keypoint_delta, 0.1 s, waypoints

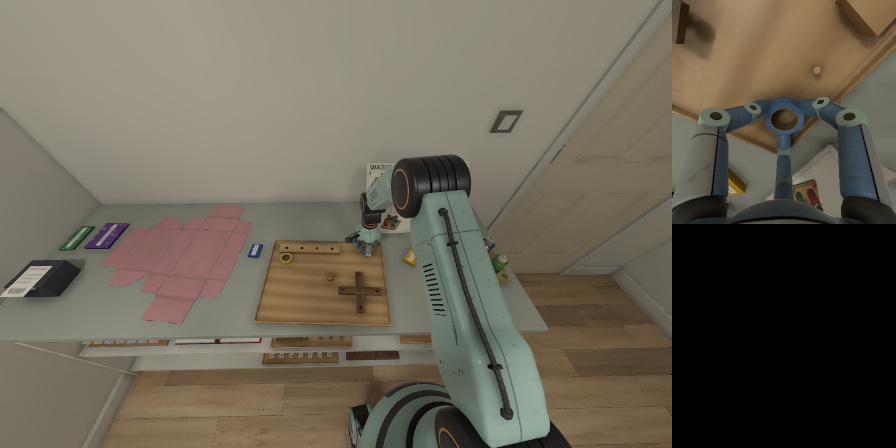R 120 744 543, 0 100 0, -4 0 100, 40, tips 0 -27 146, 24 14 146, -25 14 146. Base. Head -8 48. Camera 766, 0 74 67, 100 0 0

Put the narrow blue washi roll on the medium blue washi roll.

R500484500499500515501500485t500513495i484490493m516490494 B500500500 E504500
